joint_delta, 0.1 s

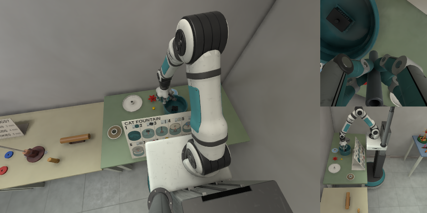R joints -8 32 120 1 28 -59, 500 62 181, -1 0 -100, 40 92 0, 11, tips 0 -14 146, 14 -4 147, 9 11 147, -7 11 146, -12 -4 147. Torso joints 827. Base. Head -10 60. Camera 8 176 956, 49 -9 -87, -17 -98 0

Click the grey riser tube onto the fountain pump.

R565497508491495444489t500513492i477505486m486482486r511486488l521506486 B500500500
